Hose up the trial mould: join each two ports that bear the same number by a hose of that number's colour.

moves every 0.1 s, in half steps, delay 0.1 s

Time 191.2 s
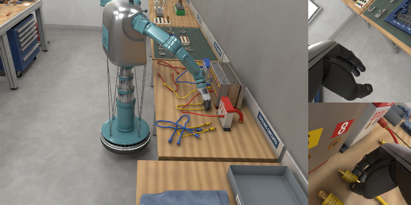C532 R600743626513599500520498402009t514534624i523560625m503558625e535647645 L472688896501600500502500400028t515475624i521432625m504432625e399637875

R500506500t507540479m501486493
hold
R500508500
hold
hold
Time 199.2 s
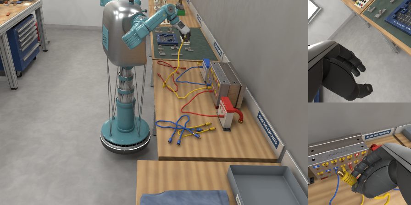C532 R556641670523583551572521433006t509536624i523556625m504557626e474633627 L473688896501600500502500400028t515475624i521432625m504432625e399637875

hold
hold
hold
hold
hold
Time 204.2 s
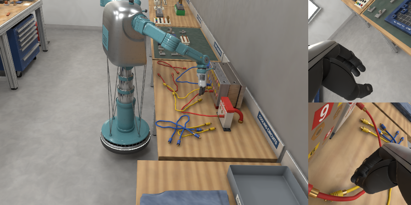C532 R592726643506599515487515402000t510549620i518546622m502553626e531641640 L473688896501600500502500400028t515475624i521432625m504432625e399637875

R499502493498500499500t509522488i501487493m502487493
R490506467493500497500t507515493i500492496m501489495
R486506457488500497500t505507496i500498499m501492496
R491504472t503500500i501503502m503496499
Rt502493502i501507503m502498499
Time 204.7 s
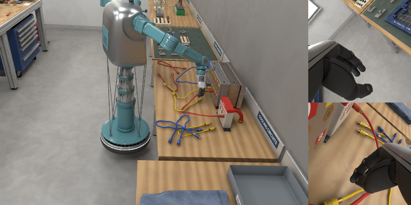C532 R590727637508599509487510401000t512549620i522546622m502552626e529641639 L472688896501600500502500400028t515475624i521432625m504432625e399637875

R500500500
Rt501494501i501505502m500498499
R500486500t501492502i502507503m500501500
R500470500t501484502i503514503m500509500
R500464500t500480502i501518502m499515500
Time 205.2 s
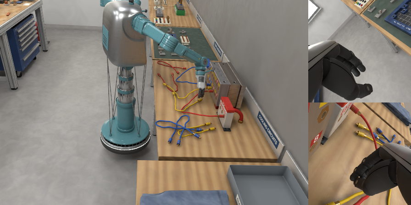C532 R590726637508599509487510401000t513543622i523553626m504553626e528640638 L473688896501600500502500400028t515475624i521432625m504432625e399637875

R500468500t500483501i500515500m500515500
R500480500t501490501i498509500m500509500
Ri498503499
Rt501499501
hold
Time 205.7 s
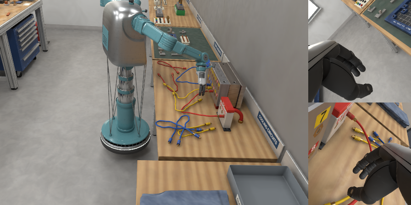C532 R590720637508599509487510401030t514524624i522569626m503569626e526639637 L473688896501600500502500400028t515475624i521432625m504432625e399637875

hold
Rt501501500i499499500
Rm501499499
Rt501501500
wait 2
B500500497
B503499487
R498500499 B506499471
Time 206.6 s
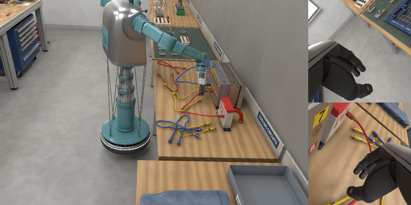C532 R588720635508599509486510401028t515525624i521568626m504568625e525639636 L475688896501600500501500400028t515475624i521432625m504432625e402637876

B509498454
B511498442
B512497436
B512497435
B512497439
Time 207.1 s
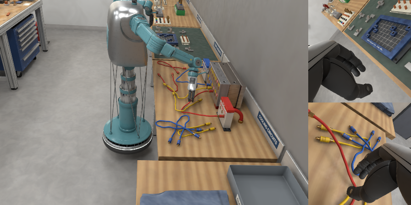C532 R566720610509599507465510407028t515525624i521568626m504568625e504639624 L511688889501600500480500402028t515475624i521432625m504432625e435637885

B510498449
B507499463
B503499480
hold
hold
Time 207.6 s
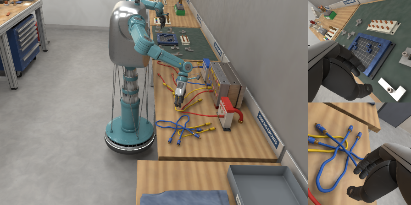C532 R551720598510599506455510411028t515525624i521568626m504568625e492639620 L530688881501600500468500405028t515475624i521432625m504432625e454637887

hold
hold
hold
hold
R500498515500484500500t501501500i500499499
R499496532498468499500
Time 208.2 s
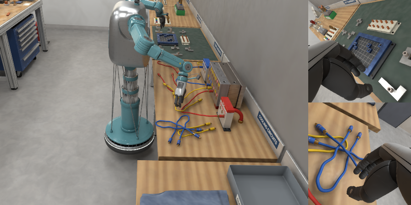C532 R551720598510599506456510411028t515525624i521568626m504568625e491639620 L529688882501600500468500405028t515475624i521432625m504432625e453637887

R497494547497454501500
R497494556497444501500
R498494560498440499500
R497496562496438498500
R497496562496438498500
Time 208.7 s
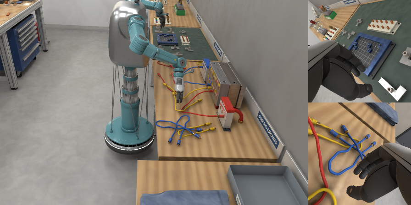C532 R551719612507599507501507400026t515526624i521567625m504568625e482637618 L529688882501600500468500405028t515475624i521432625m504432625e453637887

R497496562498438499500
R497498562498440499500
R498498560498440499500
R498498560499438497500
R497498562499438497500
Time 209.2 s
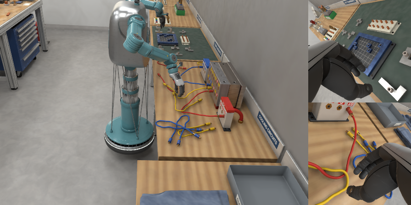C532 R550718628504600507554504416026t515526624i521567625m504568625e475635618 L529688882501600500468500405028t515475624i521432625m504432625e453637887

R497500562499440497500e477496498
R497500562499440497500e480500500
R498500560500438496500
R498500560502438496500
R497502556501444498500
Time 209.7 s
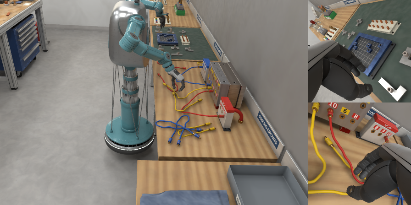C532 R549718645502600507591501458026t515526624i521567625m504568625e470634619 L529688882501600500468500405028t515475624i521432625m504432625e453637887

R497500551501450498500
R499500548501454498500
R499500543502456496500
R499498537502462496500
R498498530501470498500
